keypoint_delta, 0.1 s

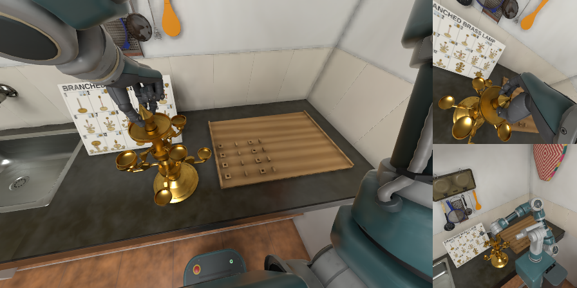R -161 206 259, -1 100 0, 9 0 100, 26, tips 14 23 124, 25 63 126, 7 65 126, -10 42 56, -22 41 52. Base. Head -10 50. Camera 543, 0 77 64, 100 0 0

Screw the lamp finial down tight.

R500500499489501521515501481t503520495i497486495m499489496r500501499l500500500 B500500500
